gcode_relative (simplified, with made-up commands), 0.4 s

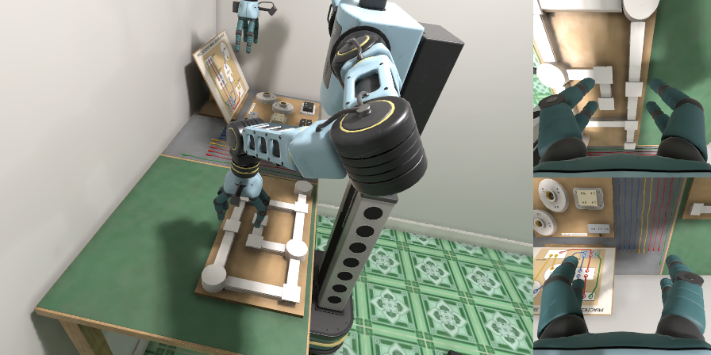R 390 -265 361, 0 0 -100, 0 100 0, 112, tips 19 -66 131, 19 66 131, -19 66 131, -19 -66 131. L 270 314 122, 0 0 -100, 100 -3 0, 71, tips 19 44 131, 19 -44 131, -19 -44 131, -19 44 131. Base. Camera 183 839 658, 6 -79 -62, -98 -15 10

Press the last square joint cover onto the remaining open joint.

T1 G91 G1 X0.5 Y-0.1 Z-0.2
T2 G91 G1 X43.0 Y-0.1 Z51.3 A0.0 B0.0 C0.0 S70.5
